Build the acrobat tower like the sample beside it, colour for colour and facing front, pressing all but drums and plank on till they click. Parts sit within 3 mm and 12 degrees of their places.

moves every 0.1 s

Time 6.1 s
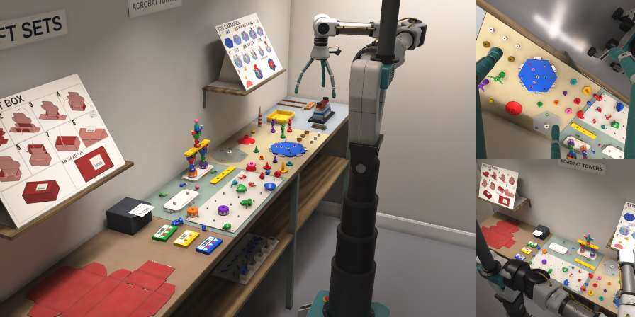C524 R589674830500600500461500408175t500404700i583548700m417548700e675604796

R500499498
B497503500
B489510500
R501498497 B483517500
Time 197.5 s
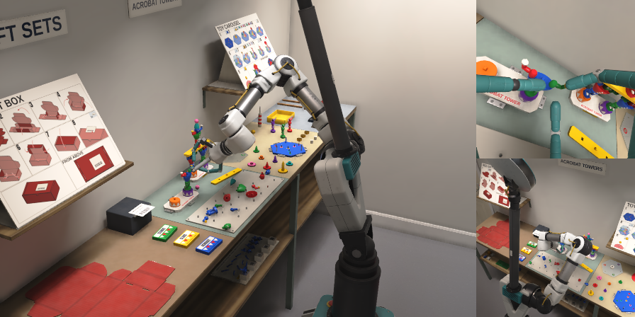C524 R454723730433561542546489588031t500478667i519511668m481511668e545634764

R492492498495490476500
R492492499495490476500e501514517
R492493499495489476500e497515513
R492494499494489477500
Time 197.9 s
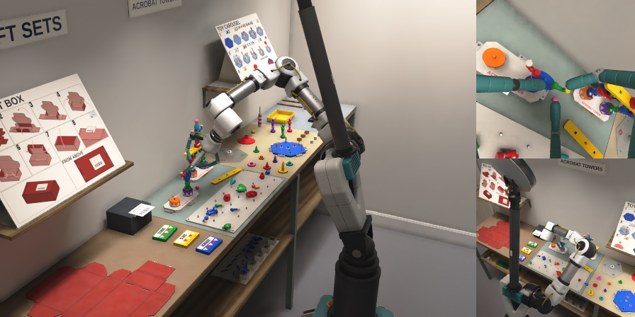C524 R453722730448579533533483593031t500478667i519511668m481511668e547638769

R491495499494488477500
R491495499493488477500
R491496500493488478500
R491497500492488478500
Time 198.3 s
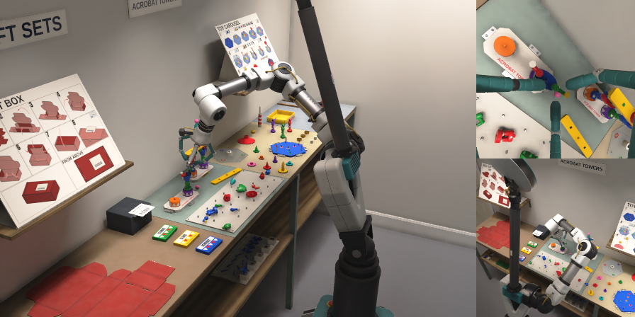C524 R451722729465591522518483597031t500478667i519511668m481511668e543643771

R491499500491487478500
R491500499491487479500
R491502499490487480500
R492504499491488482500
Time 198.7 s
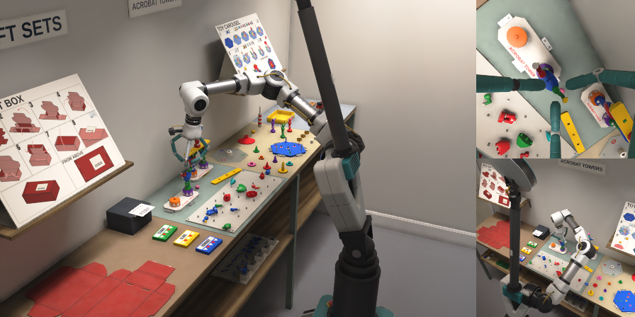C524 R450723729485598510501491600031t500478667i519511668m481511668e536651770

R494507499492490485500
R495511499494493489500
R497510499496495493500
R499507499
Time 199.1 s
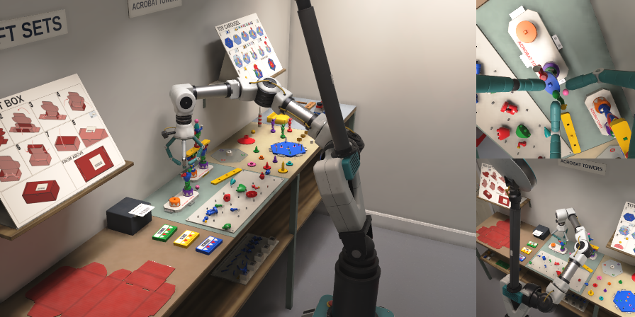C524 R449726728499600501492499600031t500478667i519511668m481511668e530657767

hold
hold
hold
R501504499500500500500
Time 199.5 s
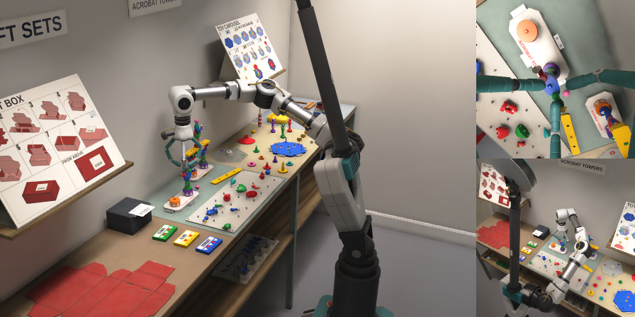C524 R449727728500600500490500600031t500478667i519511668m481511668e530658767

R501509499
R501512499
R501513499
R501509499500501500500
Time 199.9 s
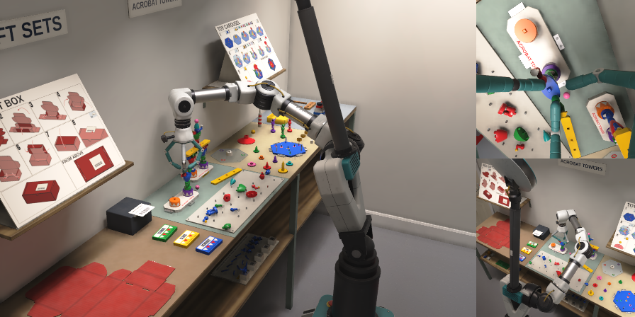C524 R449730728500600500490500600031t500478667i519511668m481511668e529660768

R502505499500503500500
R501505499
R501507500t500499501e498504500
R501510500e498504500
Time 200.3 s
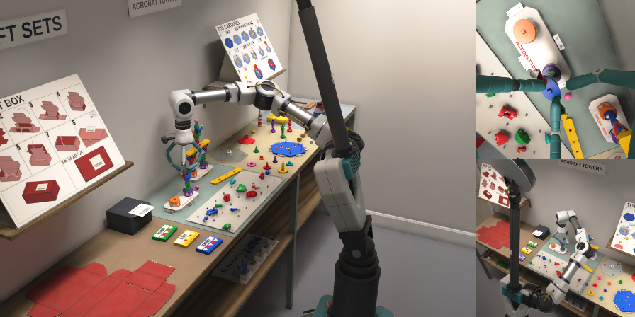C524 R449731728500600500493500600030t500479666i519511668m482511666e529660768

R501511499500501500500t500498502m499501501
R501514499m499501502
R500516500t500498503
R500518501t500497504m498500503
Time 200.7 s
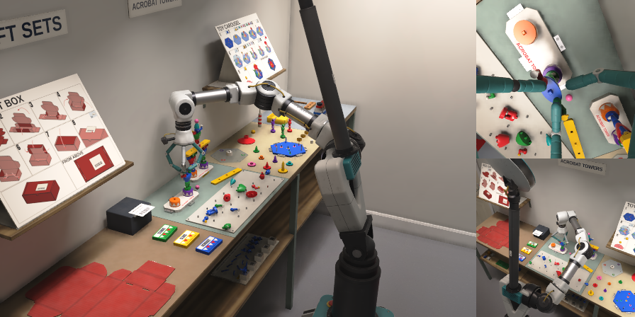C524 R449732728499600499494501600030t500480665i519511668m482512665e529660768

R500520501m498500504
R501522501t500496505
R501525501t500495506m497499505
hold
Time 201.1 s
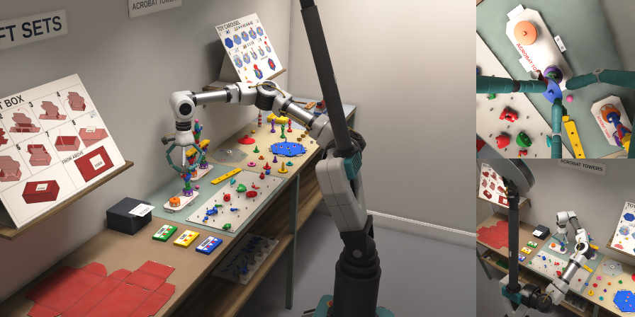C524 R449732727499600498494502600029t500481664i519511668m482513664e529661768

Rt500494508m497498507
Rt500493508m496498507
Rt500493509m496497508
hold
Rm495497509
hold
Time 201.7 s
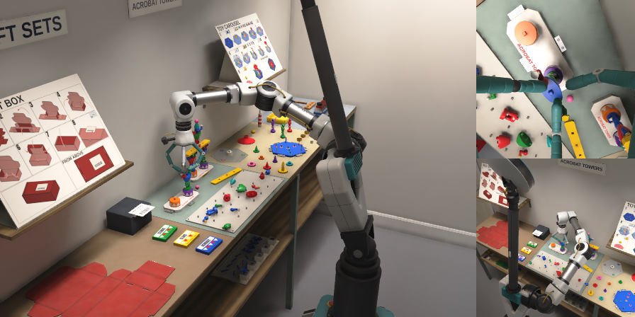C524 R449732727499600498494502600029t500480665i519511668m482512665e529662768

R501522502m494497509
R501519502t500493508m494496509
R501516502m494496510
R501514501m493497509
R501511501
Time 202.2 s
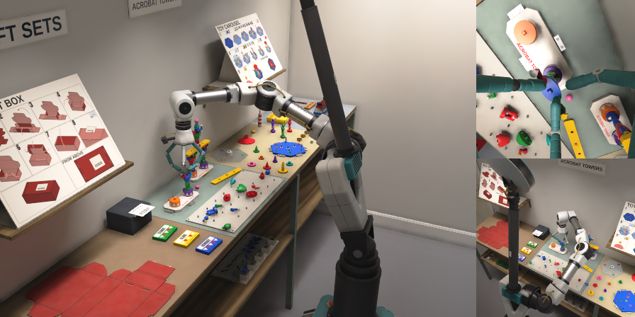C524 R449731728499600498494502600030t500479667i519511668m482510667e529661768

R501509500
R501506500m492499507
R501503499t500495505
R501498499t500495504m492500506
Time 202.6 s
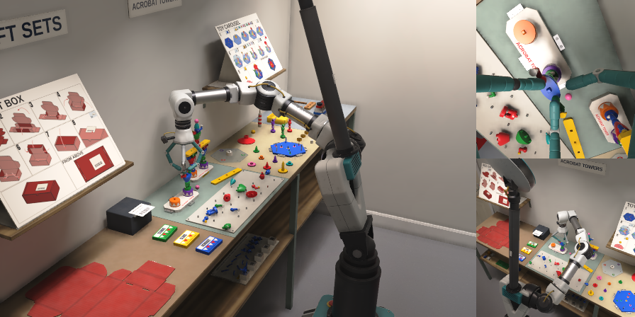C524 R449731728500600499493501600030t500477670i519511668m482509670e529661768

R501493499m492501505
R501488498t500496502m492502504
R502485498t500498500m494503502
R502486498t500502497m499502498
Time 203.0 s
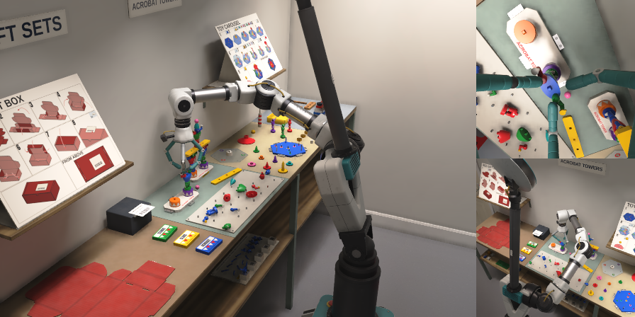C524 R449728728500600499493501600038t500473672i519511668m474510674e530659767

Rt500504496m505501495
Rm506500495
R500499499t500502498m505500496
hold
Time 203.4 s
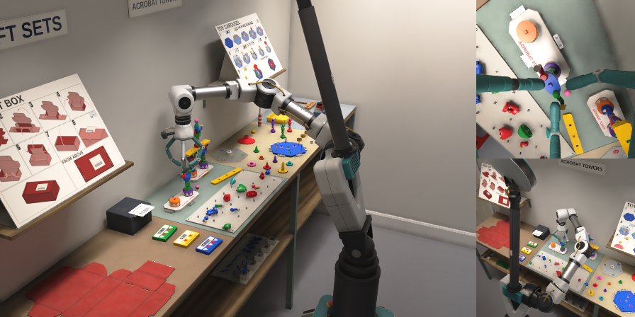C524 R449726728500600500494500600032t500477668i519511668m480511668e530658767

hold
R503505498t500497500i502502500m498501500
R506511496i503502500m497502500
R508516496
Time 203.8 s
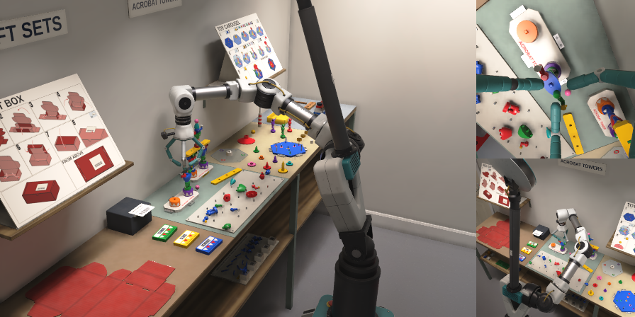C524 R449727728500600500494500600036t500475668i521512668m479512667e530658768

R508519496
R506520496
R505521496e498508503
R503520497
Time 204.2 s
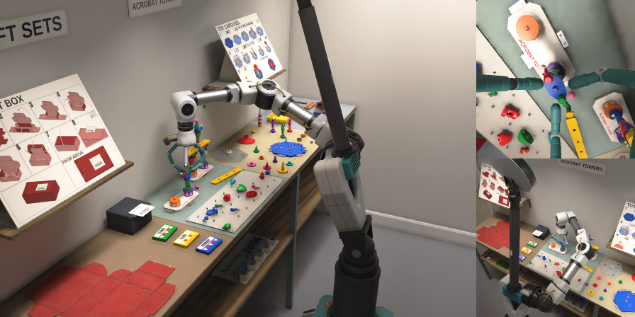C524 R451733727500600500494500600038t500475668i522513668m478513667e531660770

R503519498
hold
R501508499
hold
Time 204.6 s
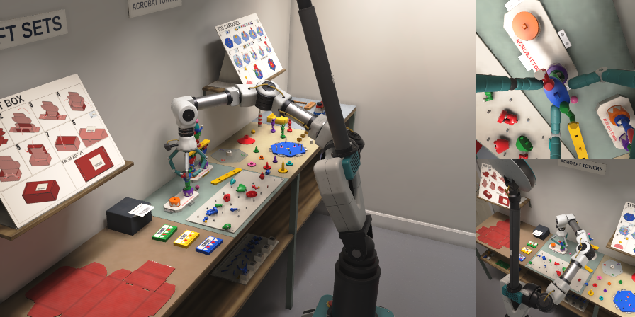C524 R452738727500600500494500600038t500475668i522513668m478513667e531661770

Rt500503500i497498500m502499500
Rt500505500i496497500m504497500
Rt500505500i496497500
Rt500505500i495497500m504498500
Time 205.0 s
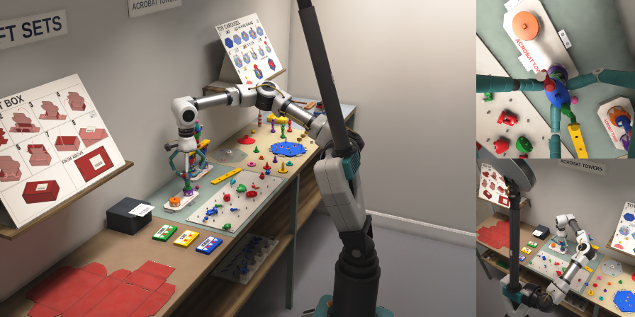C524 R452738727500600500494500600030t500479668i519511668m481511667e530662770

Rt500501500i499500500m501500500
Rt500503498i496498497m504498498
Rt500506496i492495495m507496496
Rt500508495i490494494m510494495
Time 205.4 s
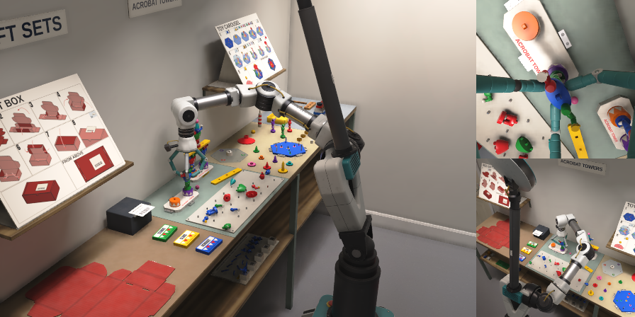C524 R452738727500600500494500600027t500481667i518510667m482510667e530662770

hold
Rm509496496
Rt500506497
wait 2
R501495499
R501490499
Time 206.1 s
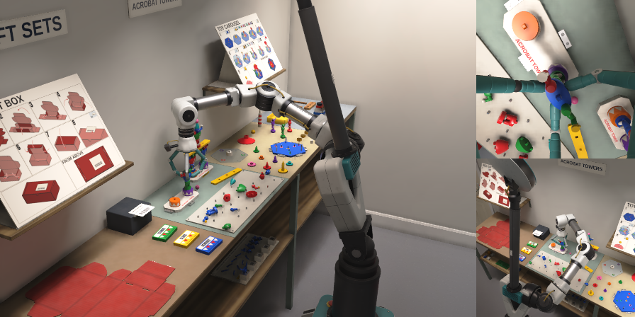C524 R452738727500600500494500600026t500482666i518510667m483509666e530662770

R501486499
R501485499
R501488498
hold
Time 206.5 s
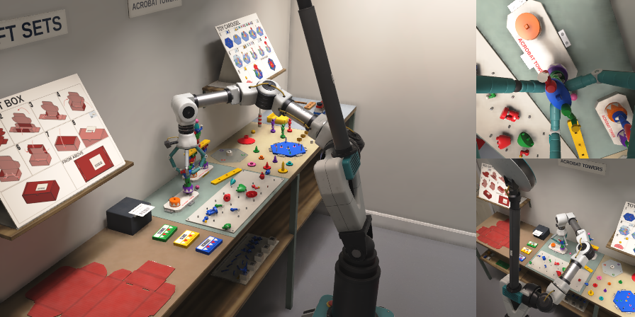C524 R452734727500600500494500600026t500482666i518510667m483509666e531660770

R500496499
R500498499
hold
hold
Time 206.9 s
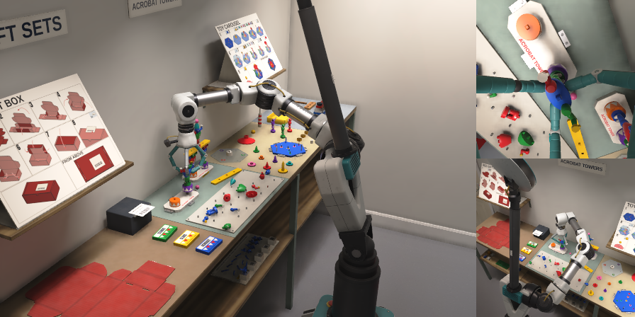C524 R452734727500600500494500600026t500482666i518510667m483509666e531660770

R501499499500507500500
R501499499500516500500t500505498i491494495m509497496
R501499499500529500500
R501499499500541500500
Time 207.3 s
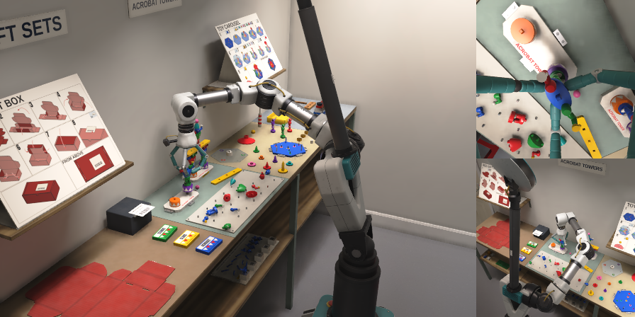C524 R452734727500600499511501599026t500481666i518510667m483509666e531660770

R500499499501554500500e499493494
R500499498500563500500
R501498498500569500500
R501498498500572500500
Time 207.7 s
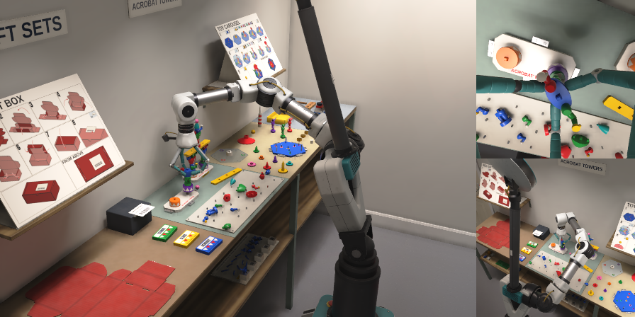C524 R452734727500600500569500573026t500481666i518510667m483509666e531657769

R501498499500573500500e501489493
R501499499500573500500
R501499499500573500500
R501499499500574500500
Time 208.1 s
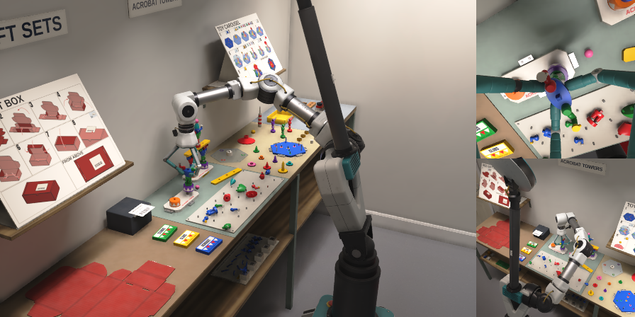C524 R452734727500600500600500505026t500481666i518510667m483509666e532653767

R501499499500574499500
R500498499500574500500
R501498498500574500500e498498495
R501499499501573500500
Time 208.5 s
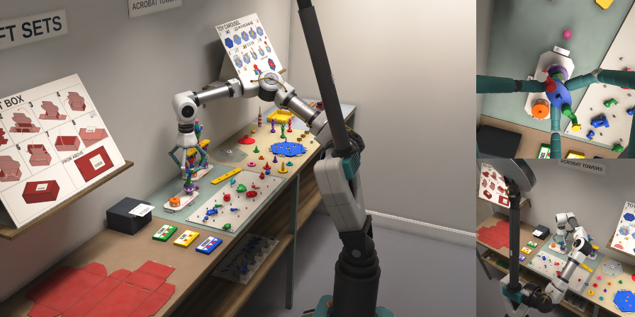C524 R452734727500600500575500434026t500481666i518510667m483509666e533650765

R501499499500568500500
R500499499500561500500e497504500
R500499499500549500500
R500499499500537500500
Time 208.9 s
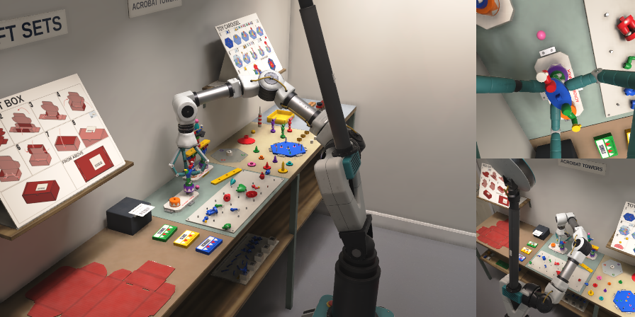C524 R452734727500600500522500402026t500481666i518510667m483509666e533649764

R499499500500524500500
R497498500
R497498500
hold
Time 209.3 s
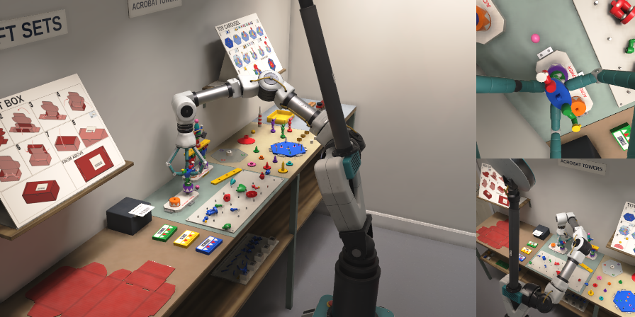C524 R451734727500600500507500400026t500481666i518510667m483509666e533649764

hold
hold
hold
R500500499499499499500t500505498i490495495m509497495
R499502500498499498500
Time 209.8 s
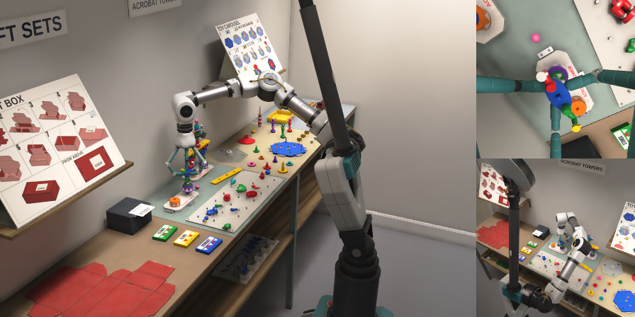C524 R451734727500600500507500400026t500481666i518510667m484509666e532650764

R499506500
R500508500
R501506499
R501503499
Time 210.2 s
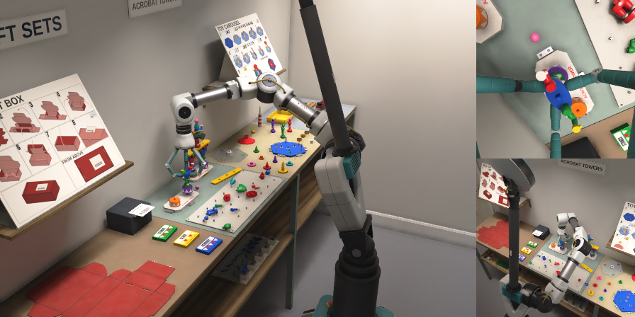C524 R450736727501600498507498400025t500482666i518510666m484509665e531652764

hold
Rm508498497
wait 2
R501499500
R501497500
hold
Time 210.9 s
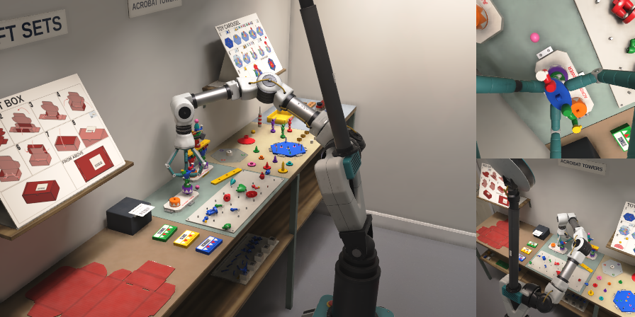C524 R450736727502600498507498400025t500482666i518509666m484509665e531652764

R501497499
Rm507498498
hold
hold
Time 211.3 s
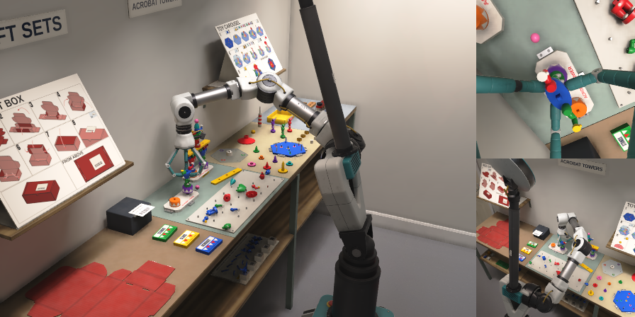C524 R451735727502600498507498400025t500482666i518510666m484509666e532651764

hold
R500499499500499499500
R499500499499499498500
R499502499i489495495
R499505499
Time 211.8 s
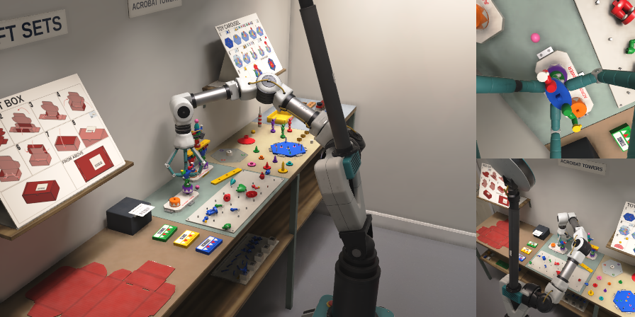C524 R450735727503600498508497400025t500482666i518510666m484509666e531652764

hold
hold
hold
hold
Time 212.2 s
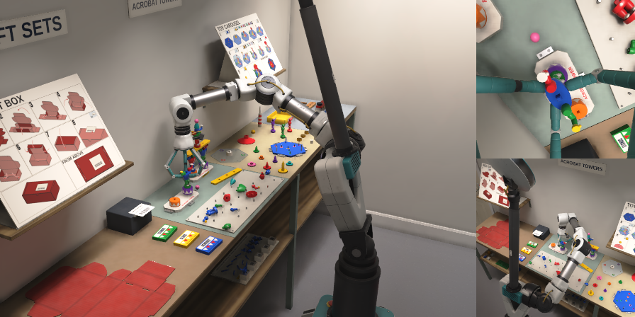C524 R450737727503600497508497400025t500482666i518510666m484509666e530653764

hold
R501503499
R501507499500501500500t500504498i492496496m506499498
R501507499t500501499i497499499m502500499
R501505499t500499500i500500501m499500500
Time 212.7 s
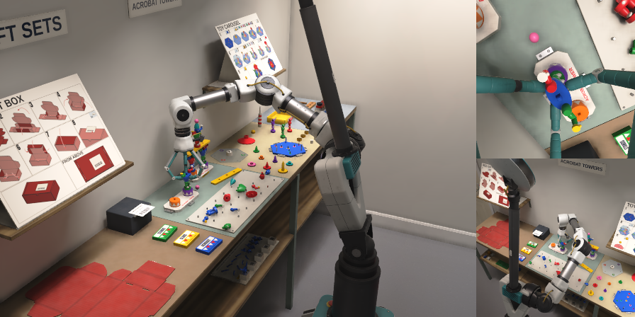C524 R450739727504600497508497400027t500481666i519510667m483510666e530654764

Rt500499500i501500500m499500500
Rt500498500i501501500m499501500
Rt500497500i502501499m498502500
hold
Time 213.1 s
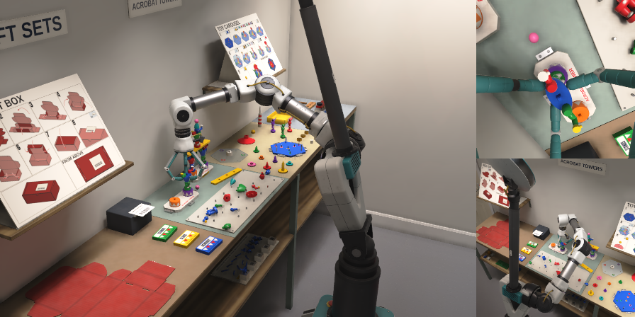C524 R450739727504600497507497400032t500478666i521511667m481511666e530654764

hold
Rt500499500
Ri500500501m499501501
Rt500499501
Rt500499501
Ri500501500
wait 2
R501491499
R501483499
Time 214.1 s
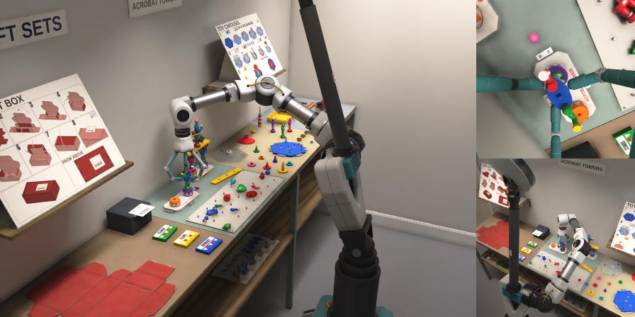C524 R450738727504600497507497400035t500476667i521513667m480512667e530654764

R501474498
R502470499
R506472501500501500500
R513476505501502500500
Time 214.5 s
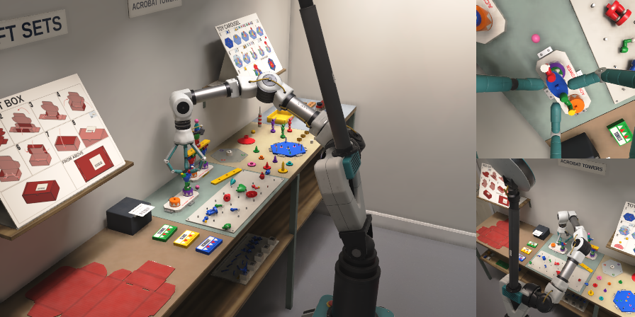C524 R451730728503600497507497400035t500476667i521513667m480512667e531651764

R526482511501504501500
R538488518501506501500t500503500i498499500m502499500
R551494524501508501500t500505500i496497500m504498500e541493543
R559498528501509500500m504498500
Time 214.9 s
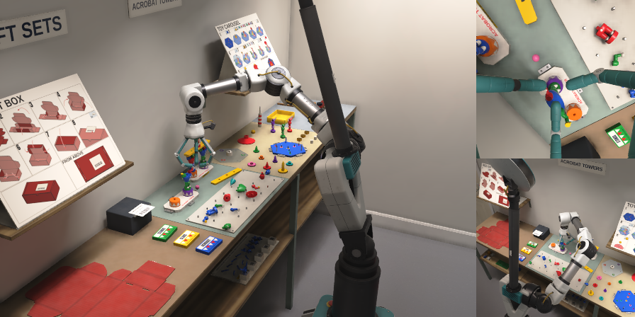C524 R462727733502600498501498400028t500480667i518511667m482511667e540646771

R564502530501509500500t500501500i499499500m501499500
R566503531501509500500t500504498i496498498m504497498e553509551
R568504531501510500500t500501500i499500500m501499500
R567507532501510500500t500503499i496498499m504498499
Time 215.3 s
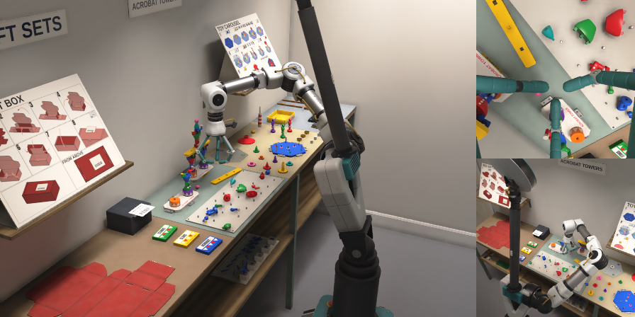C524 R482728743501600499491499400022t500483667i516509666m485509666e557647786

R566509532501510500500t500498501i501500501m498501501e558522545
R566510531501510500500m498501501e560526543
R566512530501510500500e560535542
R565515531501510500500e563539539
